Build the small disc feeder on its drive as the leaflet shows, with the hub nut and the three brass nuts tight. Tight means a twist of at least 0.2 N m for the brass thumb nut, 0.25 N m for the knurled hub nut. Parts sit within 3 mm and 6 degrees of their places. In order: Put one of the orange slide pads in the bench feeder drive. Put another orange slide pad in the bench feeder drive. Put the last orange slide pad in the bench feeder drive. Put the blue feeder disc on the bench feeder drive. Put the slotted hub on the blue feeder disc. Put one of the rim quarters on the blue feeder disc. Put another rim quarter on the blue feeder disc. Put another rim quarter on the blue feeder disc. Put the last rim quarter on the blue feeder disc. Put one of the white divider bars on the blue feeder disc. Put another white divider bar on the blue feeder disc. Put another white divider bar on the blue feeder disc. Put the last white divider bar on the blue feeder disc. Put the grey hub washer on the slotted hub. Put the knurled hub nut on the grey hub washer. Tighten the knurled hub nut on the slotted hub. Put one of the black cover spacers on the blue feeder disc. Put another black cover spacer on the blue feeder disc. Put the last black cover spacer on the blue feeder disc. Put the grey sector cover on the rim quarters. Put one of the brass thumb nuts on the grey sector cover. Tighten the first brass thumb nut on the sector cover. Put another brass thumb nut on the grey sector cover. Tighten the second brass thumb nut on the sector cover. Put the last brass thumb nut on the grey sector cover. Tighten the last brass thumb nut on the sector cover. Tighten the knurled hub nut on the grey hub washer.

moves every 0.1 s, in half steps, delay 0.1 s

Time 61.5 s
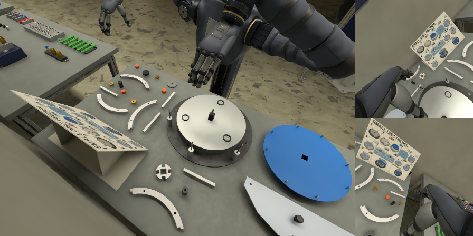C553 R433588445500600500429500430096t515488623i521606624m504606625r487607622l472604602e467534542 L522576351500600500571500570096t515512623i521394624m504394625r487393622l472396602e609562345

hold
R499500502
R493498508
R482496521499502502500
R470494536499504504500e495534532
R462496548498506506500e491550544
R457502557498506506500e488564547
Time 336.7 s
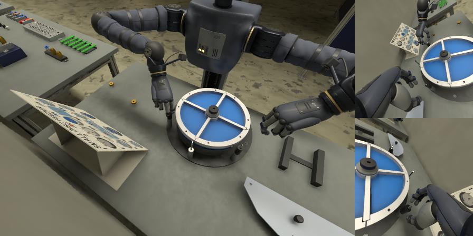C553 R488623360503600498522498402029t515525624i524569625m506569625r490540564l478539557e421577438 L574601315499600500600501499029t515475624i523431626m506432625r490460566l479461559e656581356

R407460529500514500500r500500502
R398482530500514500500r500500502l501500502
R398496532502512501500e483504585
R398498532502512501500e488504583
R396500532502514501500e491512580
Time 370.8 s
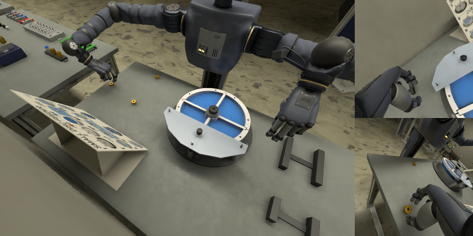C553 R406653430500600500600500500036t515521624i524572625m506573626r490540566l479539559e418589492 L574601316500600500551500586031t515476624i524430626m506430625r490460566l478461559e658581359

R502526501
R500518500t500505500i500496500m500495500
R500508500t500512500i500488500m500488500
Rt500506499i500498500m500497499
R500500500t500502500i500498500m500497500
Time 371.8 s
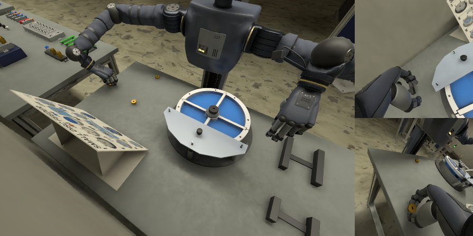C553 R406657430500600500600500500018t515530624i523563625m506563625r490540564l479539558e418590492 L573601316500600501551500586031t515476624i524430626m506430625r490460566l478461559e658581359

Ri499490497m499490496r500500497l501501498
Rr500500497l500500498
Rr500500497l500500498
hold
R500496500r500501497l500501498
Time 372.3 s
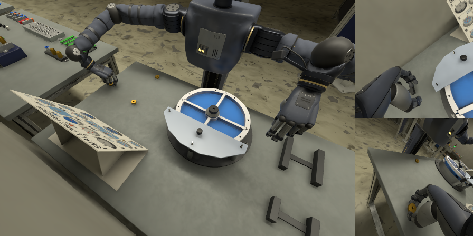C553 R406657430500600500600500500018t515531624i524563625m506563625r490540559l479540554e418590492 L573601316500600501551500586031t515476624i524430626m506430625r490460566l478461559e658581359

R500472500
R503444499500498500500
R508418494500492500500r500501499l500501499
R515406488502490501500
R522404478500488500500
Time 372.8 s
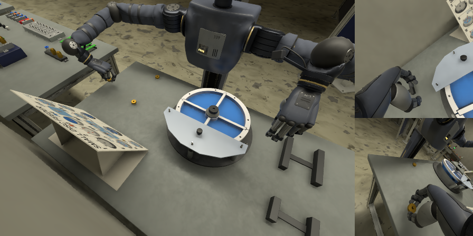C553 R407644430499600500600501504017t515531624i524563625m506563625r490541557l478541552e419587493 L573601316500600500551500586031t515476624i524430626m506430625r490460566l478461559e658581359

R535412468501488498500t503520493r500501499l500501499
R549426456501488498500
R561442447502490501500e490482463 Le500502500
R572462440500488500500
R577476438500488500500
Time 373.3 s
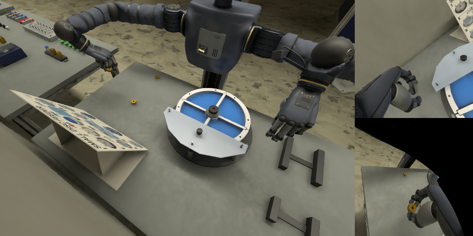C553 R419624419499600500599501514017t515531624i524563625m506563625r490542556l478542551e416583484 L573601316500600500551500586031t515476624i524430626m506430625r490460566l478461559e658581359

R577490436501488498500
R576496433499490497500
R578500434500490500500e496494433
R578500434500488500500e499488430
R578498434498488499500
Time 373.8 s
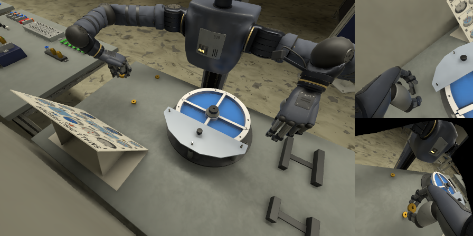C553 R443622399499600501596501526017t515531624i524563625m506563625r490542556l478542551e415582466 L573601316500600500551500586031t515476624i524430626m506430625r490460566l478461559e658581359

R578500434498490499500
R578500434498488499500
R578500434500488500500
R578498434500490500500e524490413
R578500434498490499500
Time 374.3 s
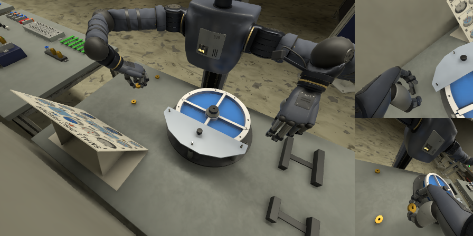C553 R462622383499600501593501536017t515531624i524563625m506563625r490542556l478542551e419581442 L573601316500600500551500586031t515476624i524430626m506430625r490460566l478461559e658581359

R578498434498488499500
R578500434498488499500
R578500434498488499500e549494413
R575500437500490500500e554492419
R563498448500492500500e551492433
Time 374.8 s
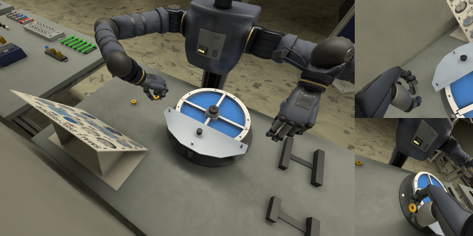C553 R484621365499600500589501546017t515531624i524563625m506563625r490542556l478542551e432580419 L573601316500600500551500586031t515476624i524430626m506430625r490460566l478461559e658581359

R547502461498492499500 Le501500503
R529502476
R515504488
hold
hold
